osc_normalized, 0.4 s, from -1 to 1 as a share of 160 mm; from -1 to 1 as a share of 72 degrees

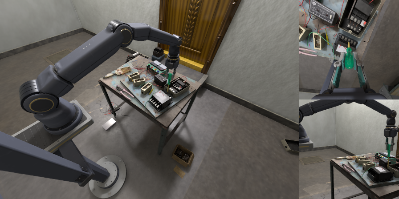R 692 -106 234, 2 -1 -100, 32 -95 1, 20. Camera 166 -408 721, 47 43 -77, 68 -74 0

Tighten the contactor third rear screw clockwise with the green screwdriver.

[-0.003, -0.002, -0.027, 0.001, 0.000, -0.003, 0.98]
